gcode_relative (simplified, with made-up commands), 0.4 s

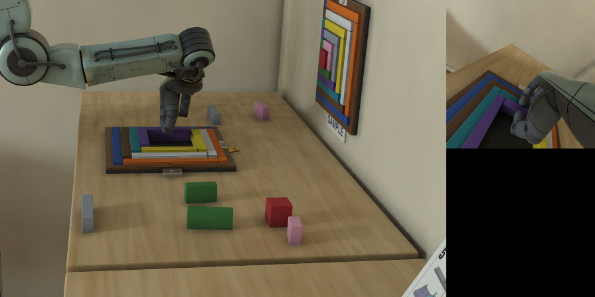R 228 376 24, -12 -5 -99, -72 69 5, 8, tips 23 35 130, 25 69 132, 8 54 76, -13 51 68. Base. Camera 1295 -821 542, -57 75 -33, 79 61 5

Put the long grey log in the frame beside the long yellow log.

G91 G1 X11.4 Y-18.9 Z20.1 A0.1 B-0.6 C-4.6 S20.3
M100 (thumb) -0.1 -7.7 0.1
M100 (index) -1.3 12.9 -1.0
M100 (middle) 0.0 -1.3 10.6
M100 (ring) 0.0 -2.7 8.6
